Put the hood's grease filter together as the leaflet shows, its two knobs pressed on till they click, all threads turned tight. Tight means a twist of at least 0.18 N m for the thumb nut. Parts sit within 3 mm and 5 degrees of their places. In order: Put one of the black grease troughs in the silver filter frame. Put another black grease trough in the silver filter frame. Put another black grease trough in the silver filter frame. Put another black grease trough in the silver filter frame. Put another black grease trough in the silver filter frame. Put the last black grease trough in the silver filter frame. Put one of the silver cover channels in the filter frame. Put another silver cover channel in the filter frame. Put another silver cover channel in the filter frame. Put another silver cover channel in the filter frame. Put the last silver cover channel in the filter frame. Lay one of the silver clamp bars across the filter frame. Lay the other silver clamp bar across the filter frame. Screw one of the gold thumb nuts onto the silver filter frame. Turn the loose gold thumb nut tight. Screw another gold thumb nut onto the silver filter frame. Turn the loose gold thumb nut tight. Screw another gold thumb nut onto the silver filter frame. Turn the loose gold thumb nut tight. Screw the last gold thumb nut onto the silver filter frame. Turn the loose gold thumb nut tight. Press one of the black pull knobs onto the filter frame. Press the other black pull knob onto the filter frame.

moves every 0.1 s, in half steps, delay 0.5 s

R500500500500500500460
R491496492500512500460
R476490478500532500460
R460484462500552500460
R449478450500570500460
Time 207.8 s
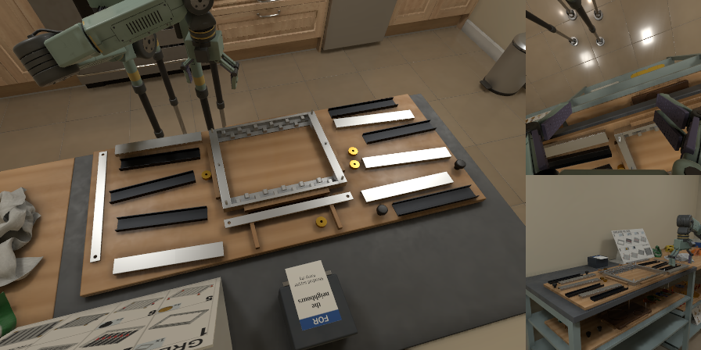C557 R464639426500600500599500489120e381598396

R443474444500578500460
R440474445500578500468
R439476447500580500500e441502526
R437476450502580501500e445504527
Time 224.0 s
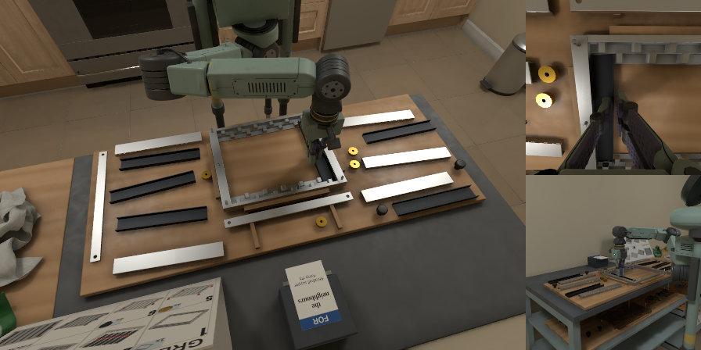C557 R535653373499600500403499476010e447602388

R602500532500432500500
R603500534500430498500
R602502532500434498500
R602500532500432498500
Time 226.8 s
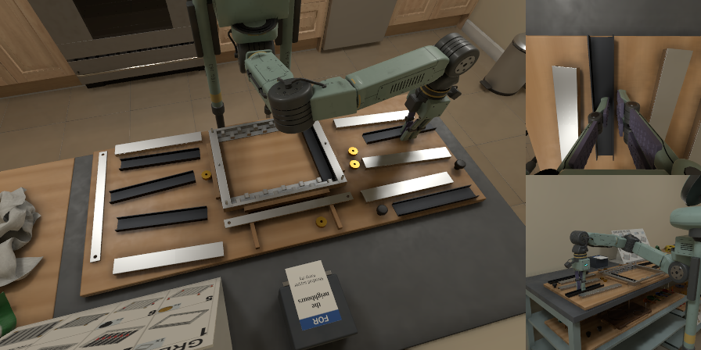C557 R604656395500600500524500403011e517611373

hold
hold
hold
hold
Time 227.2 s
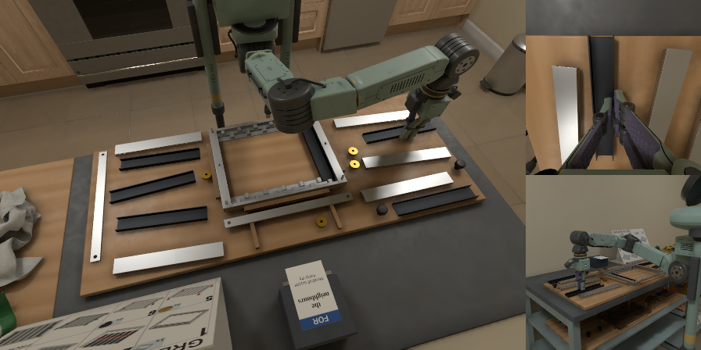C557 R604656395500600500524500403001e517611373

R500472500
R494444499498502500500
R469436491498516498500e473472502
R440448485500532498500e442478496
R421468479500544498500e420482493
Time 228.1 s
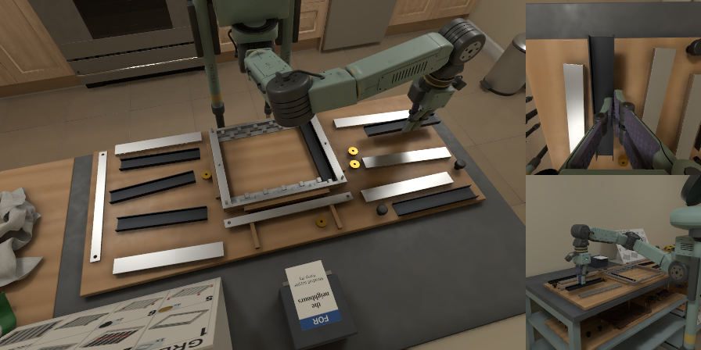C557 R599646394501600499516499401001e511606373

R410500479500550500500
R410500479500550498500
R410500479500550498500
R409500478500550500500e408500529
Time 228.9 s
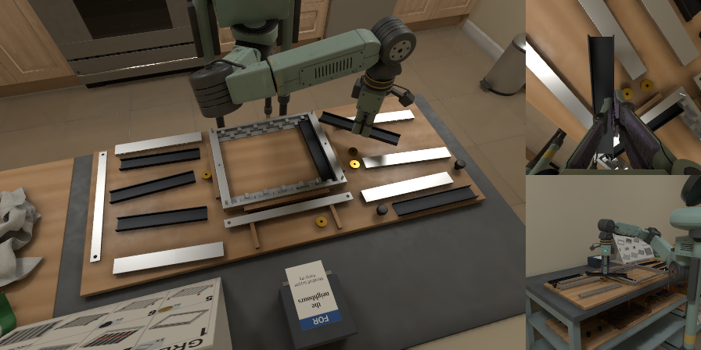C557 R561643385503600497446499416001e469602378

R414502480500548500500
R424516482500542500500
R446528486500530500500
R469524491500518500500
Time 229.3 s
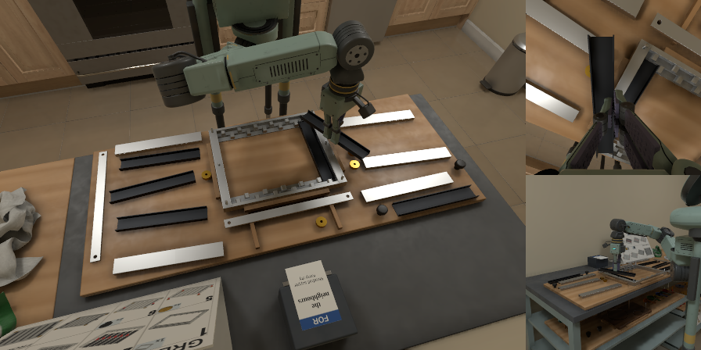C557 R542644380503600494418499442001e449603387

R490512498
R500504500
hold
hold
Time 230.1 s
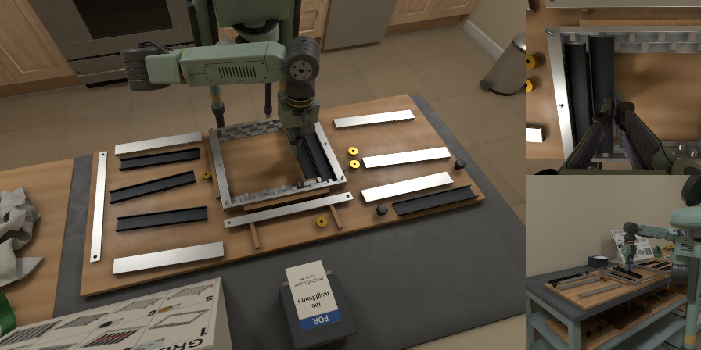C557 R522648375502600493403500476001e434605397

R498514508502500500500
R499512506508500502500
R500518502514500503500
R501514504
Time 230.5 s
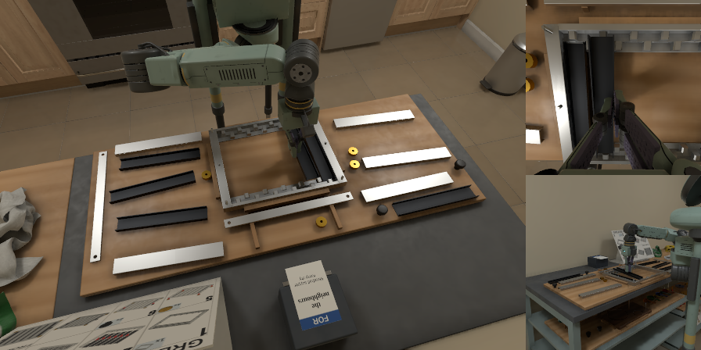C557 R522652375502600494403501476001e433607397

R499506504504500501500
hold
hold
R499492504500500500500
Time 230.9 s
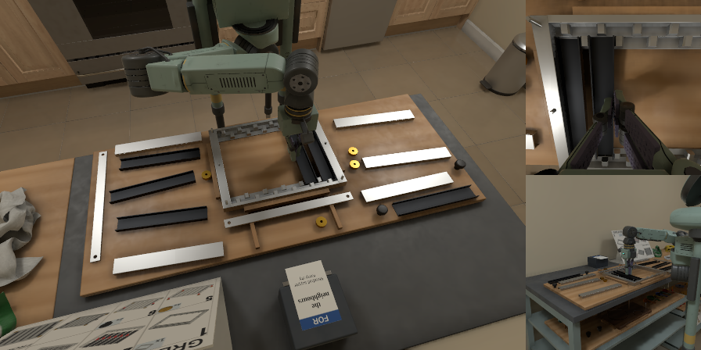C557 R522655375501600500403501476001e434609396

R499480504496500499500
R500468502492500498500
R500466500492500498500
R500476498
R500488498
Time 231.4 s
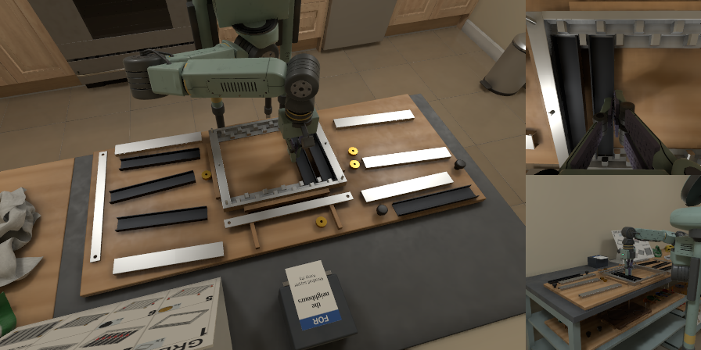C557 R522655375501600500403501476001e434609395

R500494500
hold
R500500500
hold
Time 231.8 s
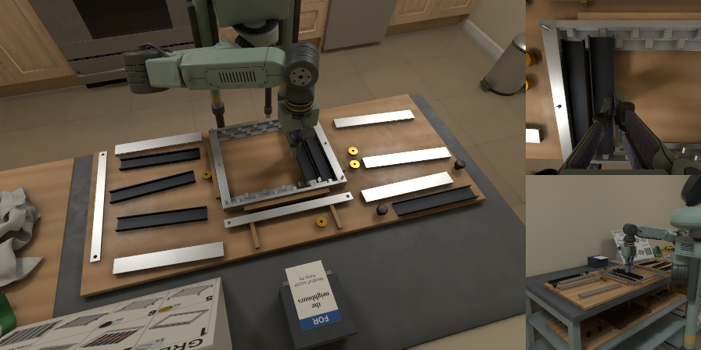C557 R522650376502600495403501476001e434606397

hold
hold
R500518500494500499500
R500534500491500496500
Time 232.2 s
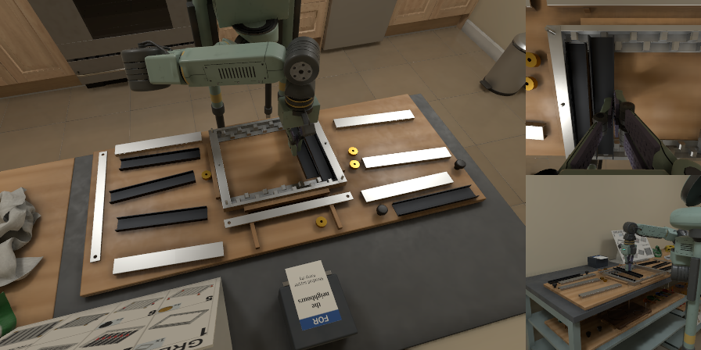C557 R522648375502600495403501476001e434605397

R499528504
R499512506500500500500
R500514502506500501500
R500520500512500503500
R500514500510500502500
R500506502
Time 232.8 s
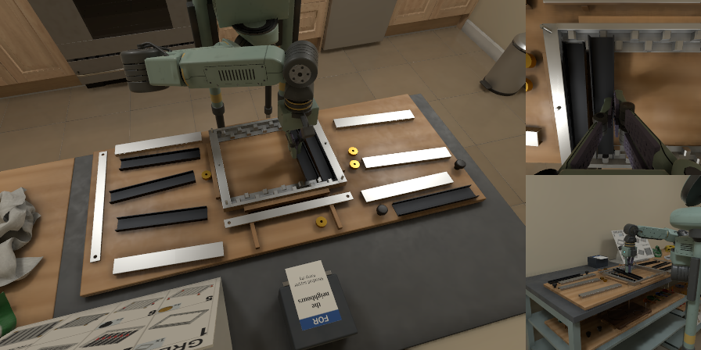C557 R522652375503600492403501476001e433607398

hold
hold
R500492502498500500500
R500478500494500499500
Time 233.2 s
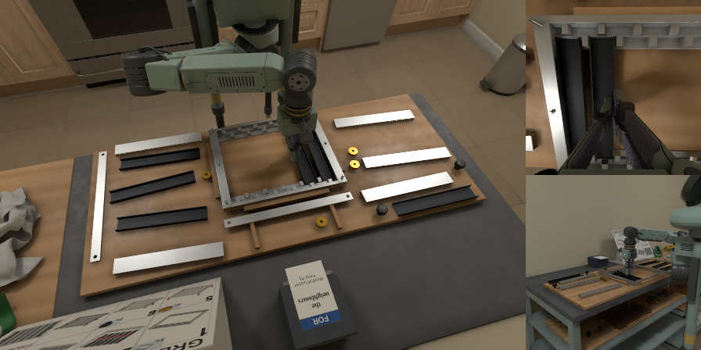C557 R522655375502600497403502476001e433608397

R500468500492500498500
R500466498492500498500
R500476498
R500488498498500500500e500500498
R500496500498500500500
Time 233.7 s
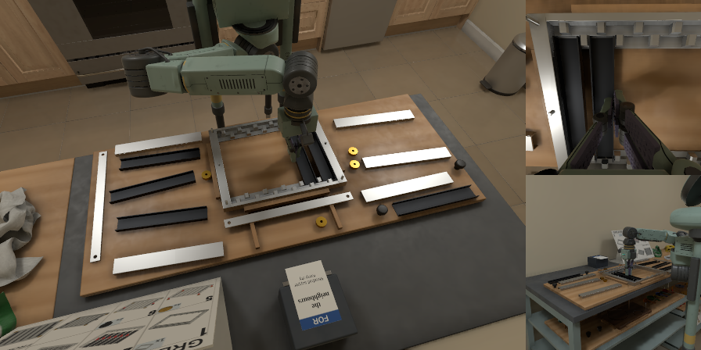C557 R522654376503600496403502476001e433607397

hold
hold
hold
R500518498
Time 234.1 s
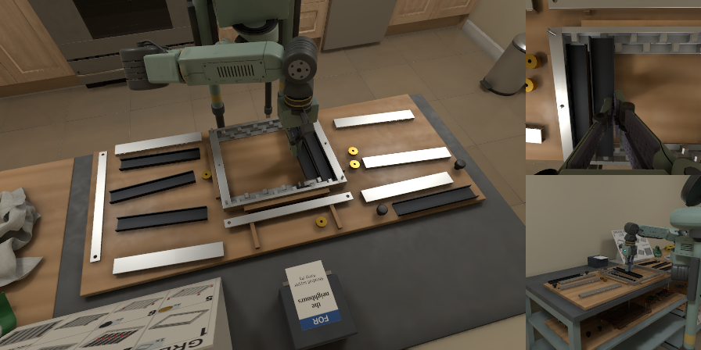C557 R522648375504600491403501476001e433605398

R500534498500498498500
R500530502
R497516505502500498500
R499512504508500502500
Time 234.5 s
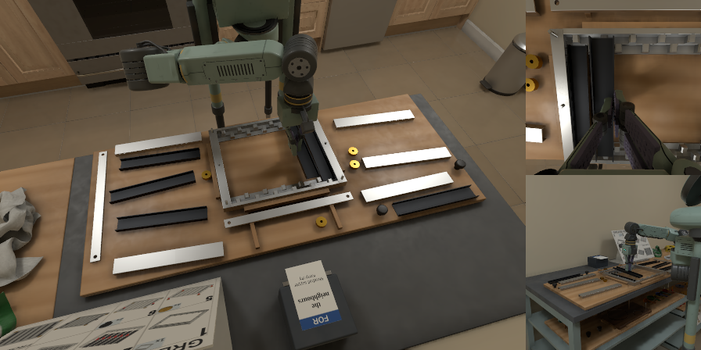C557 R522648375504599490403501476001e433606398

R500516500512500503500
R502514500510500502500
hold
hold
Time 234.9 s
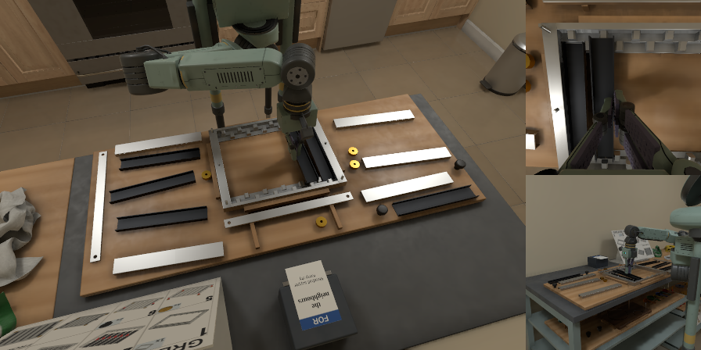C557 R522653375505599491403502475001e432608398

R500500500500500500500
hold
hold
hold
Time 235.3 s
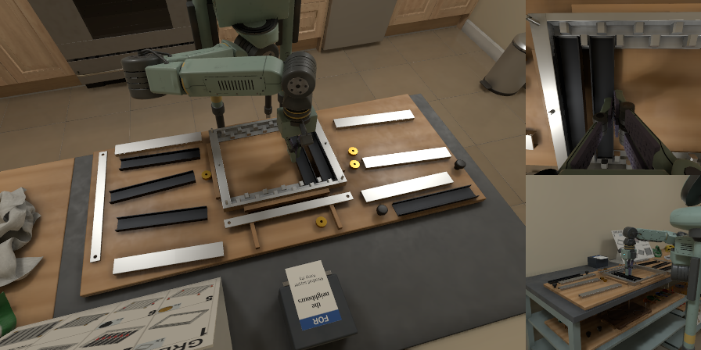C557 R522655375503600497403503475001e433609396

R500500500500500500510
R500502500500500500503
hold
R500492502502500500500
R500476500502500500504
R511454496500494502500
R527440489500486502500
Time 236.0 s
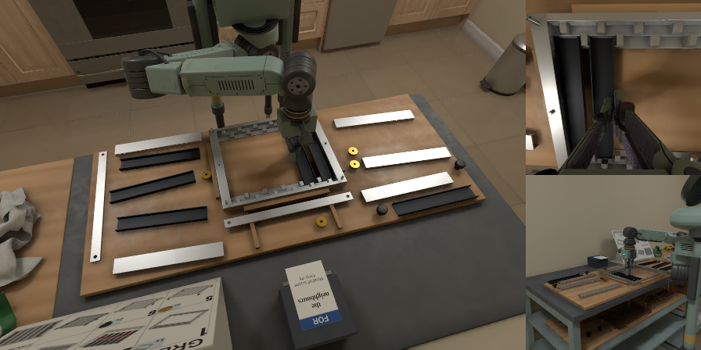C557 R522655375503600497403503475005e433609397

R556450475500472500500
R586478463500458500500
R601496458500450502500
R601502458498450502500
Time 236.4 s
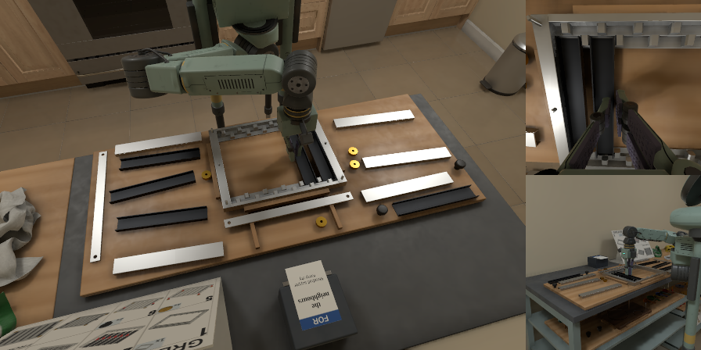C557 R522652375503600498403503475011e434607396

R603500457498448500500
R601502458498450500500
R601502458498450500500
R603502457498448500500
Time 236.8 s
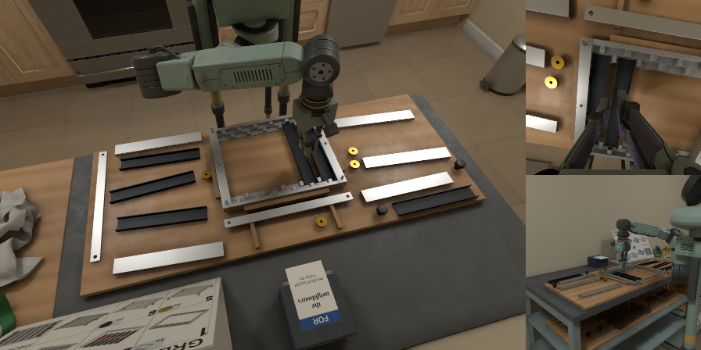C557 R536644370503600499412502453012e451604385

R604502455498448500500
R601502456498448500500
R603502457498448500500
R601502456498450500500
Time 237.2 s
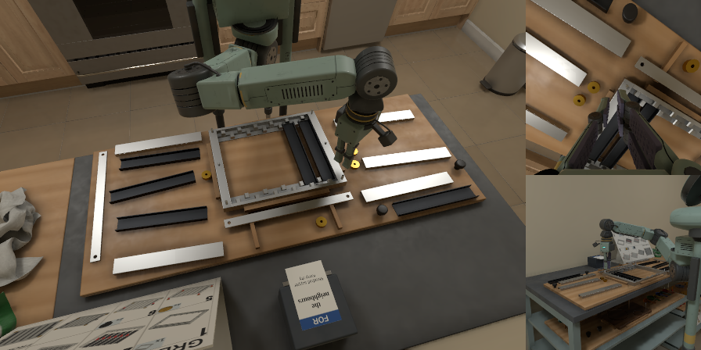C557 R555644362502600500432501427012e467605377

R601502456496448499500
R601502456496448499500
R595502459496454499500
R588502462496456499500
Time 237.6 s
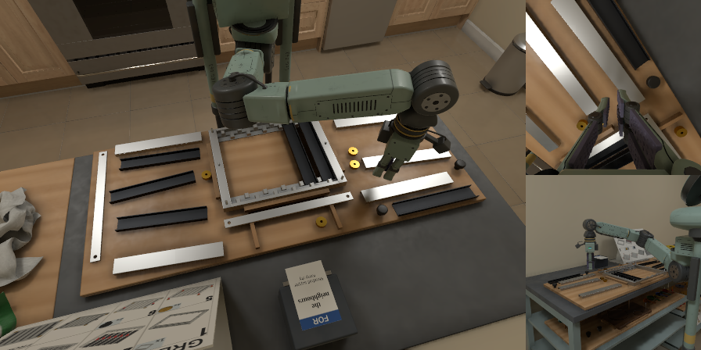C557 R580644351501600501469501405012e498607371

R559502474496470499500
R525502489
R506500493496496499500
R501500496498498500500
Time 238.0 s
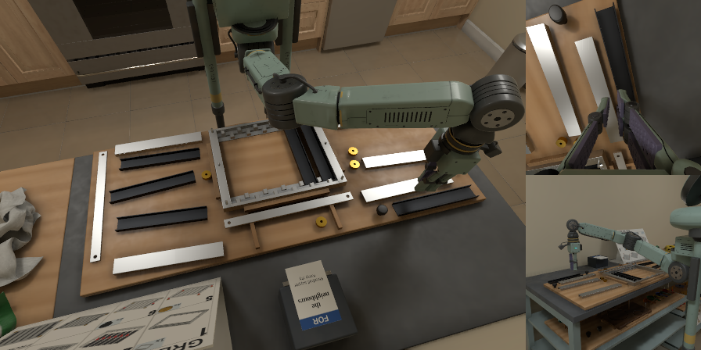C557 R601643342500600501506501400012e525608376

hold
hold
R498516500
R500534500
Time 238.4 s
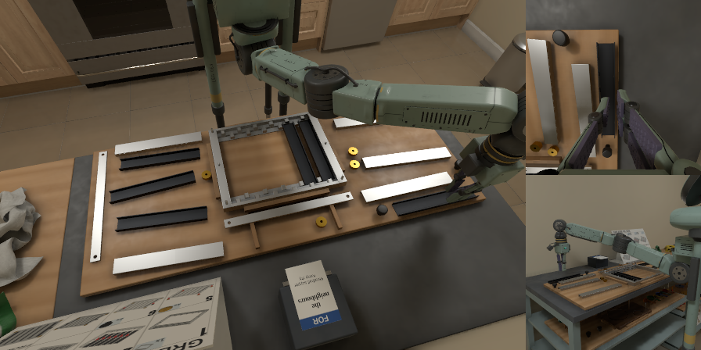C557 R611644338500600501523501403012e537609382

R500546500
R500548500
R500540500
R502528500
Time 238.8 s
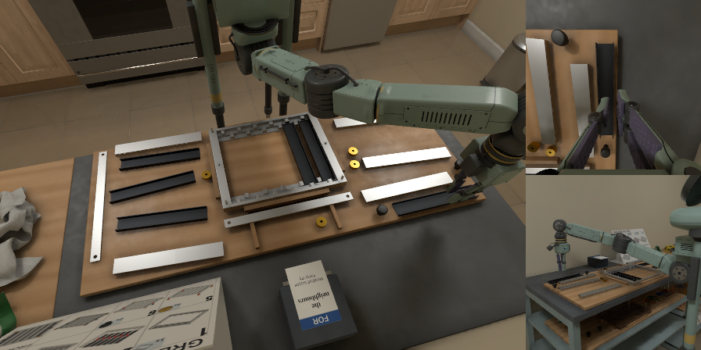C557 R612644338500600500524500403012e536609381

R500516500
hold
hold
R500500500500500500488
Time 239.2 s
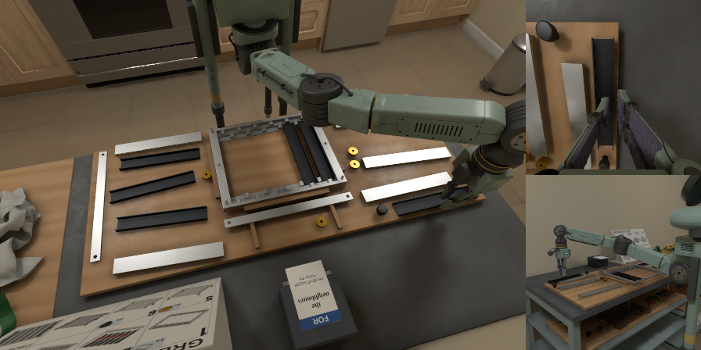C557 R611653338500600500524500403012e533614378

hold
hold
hold
hold
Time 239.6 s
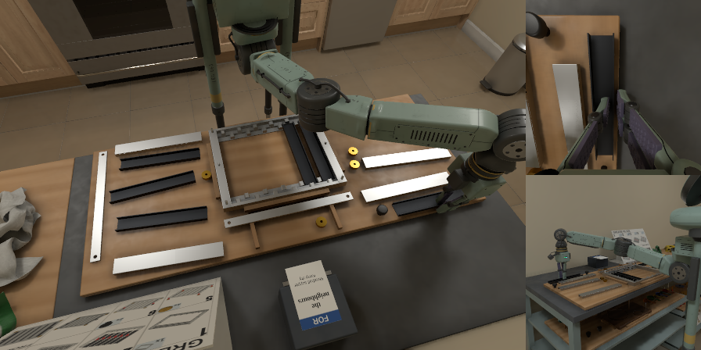C557 R612656338500600500524500403012e533615378

hold
hold
hold
hold
